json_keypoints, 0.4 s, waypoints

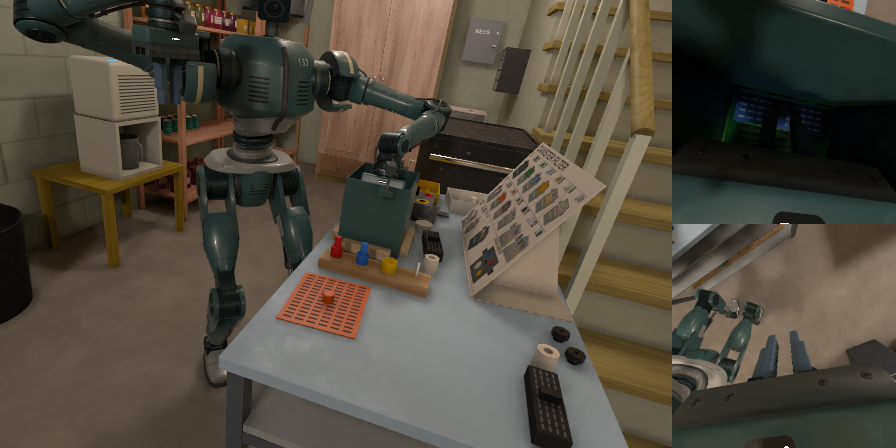R 335 -315 316, 0 0 -100, 49 -87 0, 18. L 470 128 59, 30 -33 -90, -73 -68 0, 18. Base. Camera 1189 -431 433, -78 49 -39, 48 87 13
{"right": {"points": [335.2, -315.2, 435.8, 326.1, -298.8, 315.8, 344.7, -331.9, 315.8]}, "left": {"points": [433.9, 167.4, 166.9, 456.3, 115.2, 59.4, 483.9, 141.2, 59.3]}, "base": [0.0, 0.0, 0.000]}

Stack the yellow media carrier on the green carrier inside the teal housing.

{"right": {"points": [334.9, -315.4, 435.9, 325.9, -298.9, 315.9, 344.4, -332.0, 315.9]}, "left": {"points": [424.8, 182.7, 249.3, 447.1, 130.6, 141.8, 474.8, 156.6, 141.7]}, "base": [0.0, 0.1, 0.000]}
